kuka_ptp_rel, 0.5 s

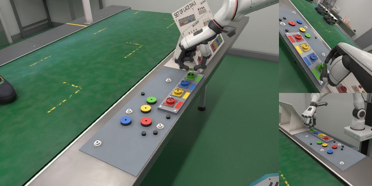R joints 11 10 107 30 48 -84, 644 6 48, 4 3 -100, 84 54 5, 7, tips 25 45 155, 26 84 157, 9 62 97, -14 58 87, -30 57 78. Torso joints 312. Camera 183 839 551, 57 -61 -55, -76 -65 -6

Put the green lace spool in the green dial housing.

PTP_REL {A1 -0.08, A2 0.04, A3 0.07, A4 0.08, A5 -0.15, A6 0.03}
GRIP(4.2)
